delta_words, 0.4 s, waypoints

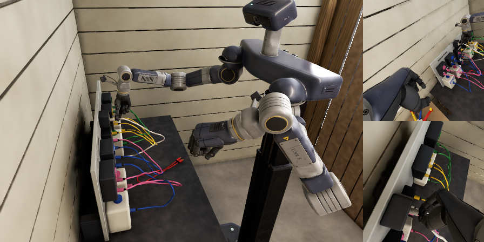R -318 660 1142, -15 80 -59, -8 58 81, 1, tips 13 36 124, 20 54 126, 6 49 126, -10 43 56, -22 42 51. L 63 426 556, -18 96 21, 95 22 -20, 12, tips 15 -28 124, 16 -66 125, 6 -44 75, -10 -40 66, -21 -39 59. Base. Camera 1014, 1 51 86, 100 -2 0

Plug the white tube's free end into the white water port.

R right 3 down 2 tipleft 1 close 1t505526490i500485494m499485492r500499501l501499501 L left 6 down 2 near 3 tipaway 0 close 1t500500500i500500500m500500500r500500499l501500499 B500500500
